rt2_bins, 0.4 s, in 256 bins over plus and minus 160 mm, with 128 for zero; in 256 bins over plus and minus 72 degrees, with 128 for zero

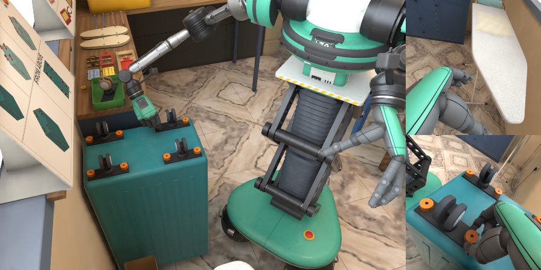R 288 -502 732, -24 10 -97, 43 90 -1, 9, tips 15 30 124, 16 65 125, 7 44 69, -10 40 61, -21 40 55. L 483 211 1109, 59 -40 -70, -37 -91 21, 96, tips 15 12 123, 21 -106 124, 4 -106 125, -13 -107 122, -28 -104 102. Base. Camera 944 232 1568, -58 -45 -68, -60 80 -2

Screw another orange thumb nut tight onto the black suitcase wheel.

0 128 128 128 129 128 46 255 128 130 127 128 125 127 128 128 126 128 128 126 128 129 126 128 128 128 128 128 128 0 128 128 128 128 128 128 128 128 128 128 128 128 128 128 128 128 128 128
